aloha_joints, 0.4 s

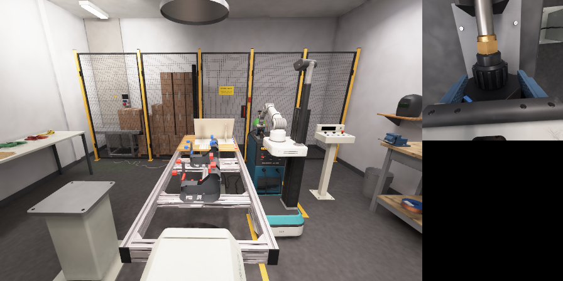R joints 94 68 54 -1 57 -1, 12 -718 12, -1 -1 -100, 100 -4 -1, 88. Torso joints 605. Base. Camera 733 1636 638, -2 -96 -30, -100 2 0
[1.635, 1.193, 0.948, -0.009, 0.993, -0.023, 0.80, 0.605, 0.000, 0.000, 0.000]

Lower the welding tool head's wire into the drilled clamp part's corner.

[1.635, 1.211, 0.908, -0.009, 1.015, -0.023, 0.80, 0.605, 0.000, 0.000, 0.000]
